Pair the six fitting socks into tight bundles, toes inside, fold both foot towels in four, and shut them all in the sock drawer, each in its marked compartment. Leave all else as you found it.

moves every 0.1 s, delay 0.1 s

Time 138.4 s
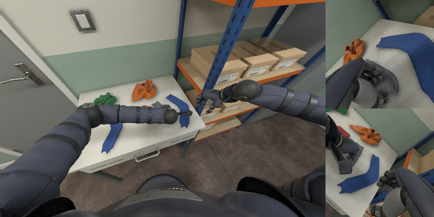C552 R555612339500600500450500587044t515517624i521576625m504576625r487577622l473579609e634557273 L508647348499600508516508402026t515474624i521434626m504433625r487434622l472432609e434585306 E495552

L500503498t500496500i500507499m500504500r500506500l500505500
L500503498498500500500t500495500i500507499m500504500r500506500l500505500
L500503498t500495500i500507500m500504501r500506500l500505500
L500503498498500500500t500495500m500503501r500506500l501505500
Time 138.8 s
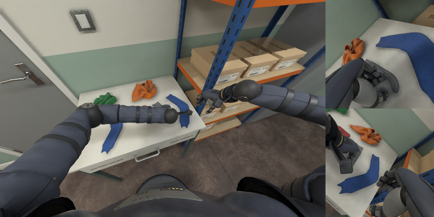C552 R555612339500600500450500587044t515517624i521576625m504576625r487577622l473579609e634557273 L508648348499600507516507402016t516470625i522440626m504439625r487441622l472438609e434585306 E495552

Lt499494500i499507500m500504501r500507499l501506500
L500503498498500500500t499494500i499509499m500505500r500507499l500505500
Lt500493500i500510498m500505500r500506499l500505500
L500504498498501500500t500492499i500504499m500506500r500505500l500505500
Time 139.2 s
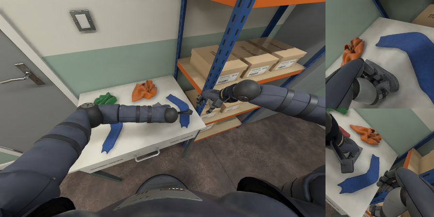C552 R555612339500600500450500587044t515517624i521576625m504576625r487577622l473579609e634557273 L508647347499600505516505401008t515467626i521445627m504443626r487449622l472445609e434584306 E495552

L500503498497501499500t500495499m500506500l500505500
Li499502499m500506499
Lt501481494i499511496m500504497
Lt503467488i498517493m500506496
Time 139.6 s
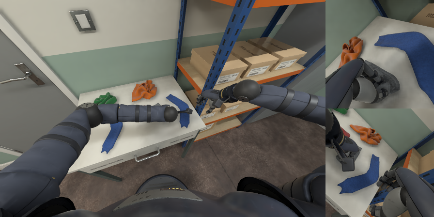C552 R555612339500600500450500587044t515517624i521576625m504576625r487577622l473579609e634557273 L509647347500600503515503401005t515468626i521448626m504447626r487452622l472451609e434584306 E495552

L499503499t505456478i498522489m501509494
Lt505456478i498523489
Lm501510495
hold
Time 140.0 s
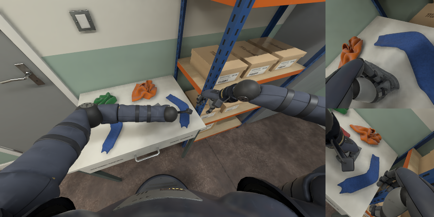C552 R555612339500600500450500587044t515517624i521576625m504576625r487577622l473579609e634557273 L509647347500600503515503401003t516464626i522447626m504447625r487452622l472451609e434584306 E495552

hold
hold
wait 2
L499499501497498500500
L499494502494496499500
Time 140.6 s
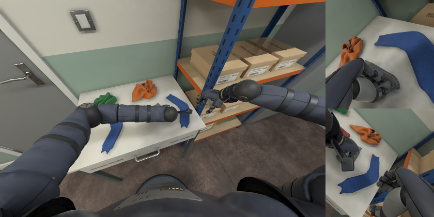C552 R555612339500600500450500587044t515517624i521576625m504576625r487577622l473579609e634557273 L508647347500600502516502401002t516464626i522447626m504447625r487452622l472451609e434584306 E495552

L499491503492495499500
L498490504491495499500
L497490505491495498500
L497490506491495498500
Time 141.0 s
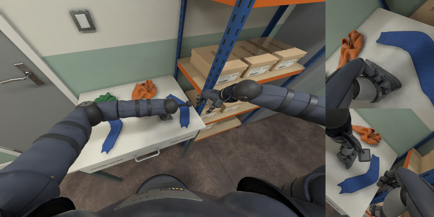C552 R555612339500600500450500587044t515517624i521576625m504576625r487577622l473579609e634557273 L508643348503599489524489404002t516464626i522447626m504447625r487452622l472451609e434582307 E495552

L496490507490494497500
L495491508490494497500
L493492511490494497500
L493493513490493497500
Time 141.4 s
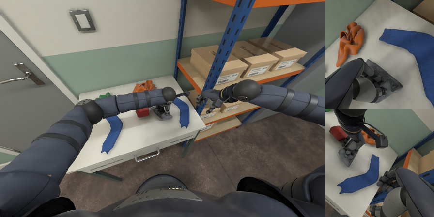C552 R555612339500600500450500587044t515517624i521576625m504576625r487577622l473579609e634557273 L506639351509596474531473409002t516464626i522448626m504447625r487452622l472451609e435581308 E495552

L492494514490493496500
L492496514490493496500
L491500514490493496500
L491502513491493495500
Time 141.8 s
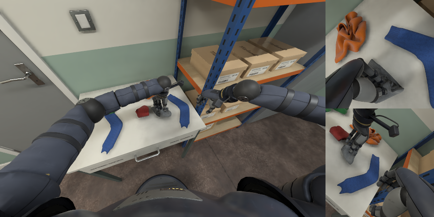C552 R555612339500600500450500587044t515517624i521576625m504576625r487577622l473579609e634557273 L502637357518590461539457418002t515464626i522448626m504447625r487452622l472451609e437580308 E495552

L491504513491493495500
L492505512491494495500
L494506510492494496500
L495508508493493496500
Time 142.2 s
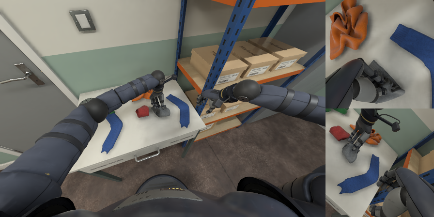C552 R555612339500600500450500587044t515517624i521576625m504576625r487577622l473579609e634557272 L499639362530582451543443430002t515464626i522448626m504447625r487452622l472451609e440580308 E495552

L495509506494493496500
L495511505495493496500
L496512505495494496500
L497512504496495497500
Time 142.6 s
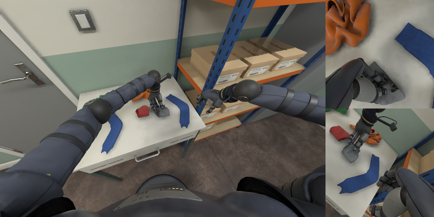C552 R555612339500600500450500587044t515517624i521576625m504576625r487577622l473579609e634557273 L498644364539576448546435439002t515464626i522448626m504447625r487452622l472451609e443582308 E495552

L499507502498497499500
hold
hold
L499500500500500500500
hold
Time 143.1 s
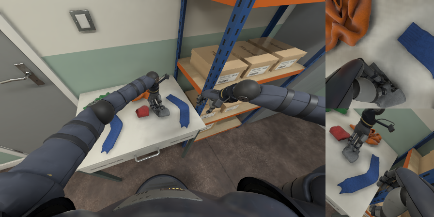C552 R555612339500600500450500587044t515517624i521576625m504576625r487577622l473579609e634557273 L498645364541575448547434441002t515464626i522448626m504447625r487452622l472451609e444582308 E495552

L500500500
hold
hold
L501497498499500499500t505461481i496521490m500508495r500499500l500498500
L503493497t502480492i498502499m500498499r500489501l498492501e497496501
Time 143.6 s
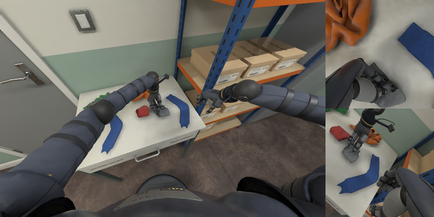C552 R555612339500600500450500587044t515517624i521576625m504576625r487577622l473579609e634557273 L498645364541574447546433442002t515464626i523448626m504447625r487452622l472451609e444582308 E495552

L502492498500500500500t500506499i499486500m500488500r499480501l498481501e495494501
L500491500501500501500t500518499i499480499m501485500r500474501l501479500
L498491502503500502500t500522500i499482499m501484500r501484499l502484499
L496490505504500502500t500513500i499489499m500489500l501491499
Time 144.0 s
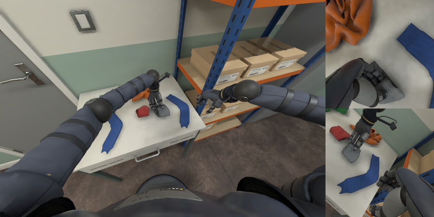C552 R555612339500600500450500587044t515517624i521576625m504576625r487577622l473579609e634557273 L498641364540576449547435440033t515478625i521429626m504430625r487427623l472428610e442580309 E495552

L495490506504500503500t500503500i500497499m500495500r501498499l501495499
L495490506504500504500
L497490503506500505500
L500489499508500506500
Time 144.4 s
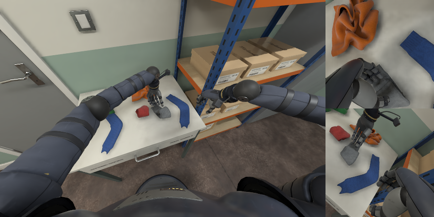C552 R555612339500600500450500587044t515517624i521576625m504576625r487577622l473579609e634557272 L496637366536582455551442436041t515481625i521426625m504425625r488425622l473424609e440578309 E495552

L502488497509500507500
L502488497510500508500
L503489496510500508500
L505490495509500507500
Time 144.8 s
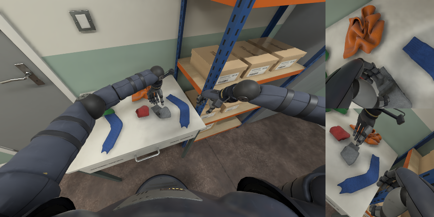C552 R555612339500600500450500587044t515517624i521576625m504576625r487577622l473579609e634557273 L497632366526591468557459429040t515481625i521426625m504425625r488425622l473423609e437576310 E495552

L505490494509500507500
L505490493509500507500
L506491492508500506500
L506492492506500505500
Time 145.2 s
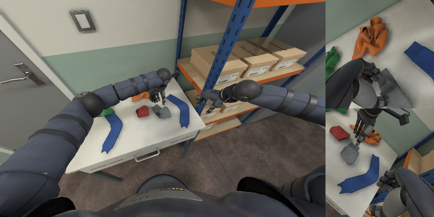C552 R555612339500600500450500587044t515517624i521576625m504576625r487577622l473579609e634557273 L499628363516597480560475424040t515481625i521426625m504425625r488425622l473423609e437574310 E495552

L503495496504500503500
L501498499
hold
hold
L502501495501503501500t500501500i500499500m500499500r500499500l500499500
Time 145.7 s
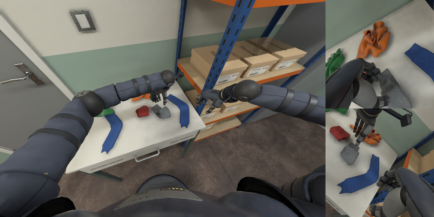C552 R555612339500600500450500587044t515517624i521576625m504576625r487577622l473579609e634557273 L499627362513598484561479423040t515481625i521426625m504425625r488425622l473423609e438573310 E495552

L505502490502507502500
L505504487504509502500e495499500
L505505487504509502500
L505507487505510502500
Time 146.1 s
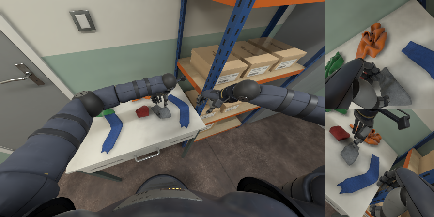C552 R555612339500600500450500587044t515517624i521576625m504576625r487577622l473579609e634557273 L501628358509599487553484417042t515482625i521425625m504425625r488424622l473423609e436573310 E495552

L505510488505510503500
L505513489505511503500
L504514489505511503500
L503515491505511502500
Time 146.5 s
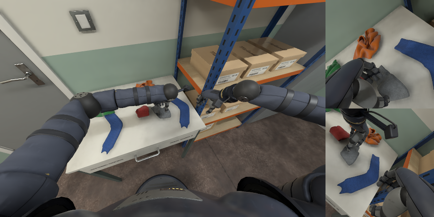C552 R555613339500600500450500587044t515517624i521576625m504576625r487577622l473579609e634557273 L503633353503600494539493408042t515482625i521425625m504424625r488424622l473423609e434576309 E495552

L502516493505510502500
L501517495507506503500
L501519495509503503500
L502521496509501502500e506509498
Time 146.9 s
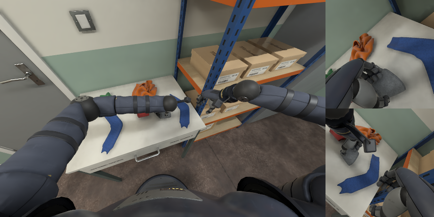C552 R555612339500600500450500587044t515517624i521576625m504576625r487577622l473579609e634557273 L504642351498600505528505404042t515482625i521425625m504424625r488424622l473423609e434580308 E495552

L501519497508500502500
L500512499
hold
L500501500501500500500
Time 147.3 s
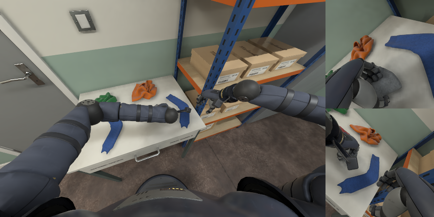C552 R555612339500600500450500587044t515517624i521576625m504576625r487577622l473579609e634557273 L504647350496599512528513405042t515482625i521425625m504425625r488424622l473423609e435582307 E495552

Li500500501
hold
L500500500499500500500
L500501500
